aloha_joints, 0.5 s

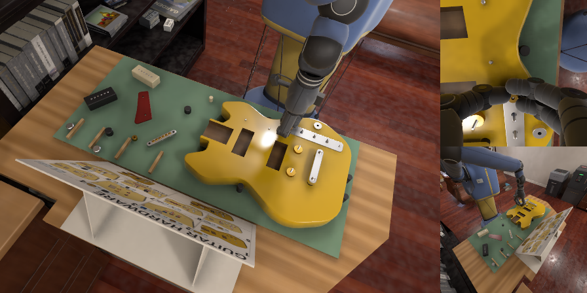R joints 119 4 -108 107 -66 23 8, 623 169 61, 0 1 -100, -100 -9 0, 0, tips 0 -15 159, 15 -1 155, -15 14 161. Torso joints 549. Base. Camera 1154 244 716, -47 -24 -85, -56 82 8
[2.077, 0.078, -1.889, 1.869, -1.156, 0.395, 0.138, 0.00, 0.000, -0.015, 0.159, 0.015, -0.001, 0.155, -0.015, 0.014, 0.161, 0.549, 0.000, 0.000, 0.000]

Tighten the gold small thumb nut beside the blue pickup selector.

[2.057, 0.082, -1.868, 1.874, -1.180, 0.378, 0.383, 0.00, 0.000, -0.001, 0.150, 0.015, -0.002, 0.154, -0.015, -0.003, 0.153, 0.551, 0.000, 0.000, 0.000]
